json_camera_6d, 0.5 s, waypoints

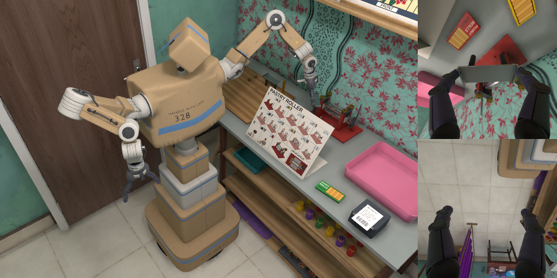R -268 205 1402, 1 72 69, 80 -43 43, 126, tips 0 -74 146, 0 74 147. L 557 -219 1874, 29 71 64, 12 -69 71, 105, tips 0 62 147, 0 -59 147. Base. Camera 1345, -2 -72 -69
{"right": {"position": [-0.268, 0.205, 1.402], "rotation": [-0.603, -0.547, 0.580, 0.798, -0.427, 0.426], "gripper": 0.126, "thumb": [0.000, -0.074, 0.146], "index": [0.000, 0.074, 0.147]}, "left": {"position": [0.557, -0.219, 1.874], "rotation": [-0.950, 0.126, 0.284, 0.121, -0.690, 0.714], "gripper": 0.105, "thumb": [0.000, 0.062, 0.147], "index": [0.000, -0.059, 0.147]}, "base": [0.000, 0.000, 0.000]}

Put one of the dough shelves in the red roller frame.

{"right": {"position": [-0.268, 0.206, 1.402], "rotation": [-0.603, -0.549, 0.579, 0.798, -0.427, 0.426], "gripper": 0.126, "thumb": [0.000, -0.074, 0.146], "index": [0.000, 0.074, 0.147]}, "left": {"position": [0.620, -0.197, 1.857], "rotation": [-0.840, 0.529, -0.124, -0.476, -0.607, 0.637], "gripper": 0.090, "thumb": [0.000, 0.020, 0.144], "index": [0.000, 0.002, 0.135]}, "base": [0.000, 0.000, 0.000]}
